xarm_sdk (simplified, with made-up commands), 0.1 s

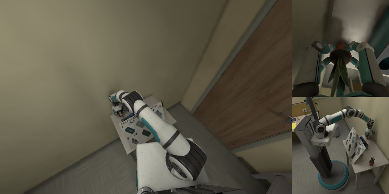R 599 409 72, 0 0 -100, -98 18 0, 57, tips 0 -35 147, 34 -11 146, 22 30 147, -22 30 146, -34 -11 147. Base. Camera 20 182 1003, 63 -7 -77, -11 -99 0
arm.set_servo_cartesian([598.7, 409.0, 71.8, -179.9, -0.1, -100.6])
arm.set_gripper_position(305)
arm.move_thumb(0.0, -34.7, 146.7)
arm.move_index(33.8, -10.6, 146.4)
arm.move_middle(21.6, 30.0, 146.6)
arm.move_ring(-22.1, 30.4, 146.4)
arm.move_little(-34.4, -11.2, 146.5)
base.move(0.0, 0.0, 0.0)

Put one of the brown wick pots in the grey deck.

arm.set_servo_cartesian([598.7, 408.7, 77.2, -180.0, -0.1, -100.6])
arm.set_gripper_position(227)
arm.move_thumb(0.0, -25.4, 143.3)
arm.move_index(21.7, -6.9, 142.1)
arm.move_middle(13.2, 18.9, 141.5)
arm.move_ring(-14.1, 19.4, 142.4)
arm.move_little(-21.8, -7.2, 141.8)
